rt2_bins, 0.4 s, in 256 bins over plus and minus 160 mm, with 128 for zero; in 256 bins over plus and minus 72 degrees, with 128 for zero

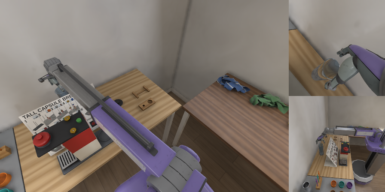R 877 250 249, -5 -1 -100, 94 35 -5, 93, tips 14 -10 122, 24 104 119, 6 105 123, -9 31 78, -19 32 70. Base. Camera 23 129 894, 55 -36 -75, -55 -84 0

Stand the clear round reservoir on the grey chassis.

0 130 127 120 128 128 127 0 128 128 128 128 128 128 128 128 128 128 128 128 128 128 128 128 128 128
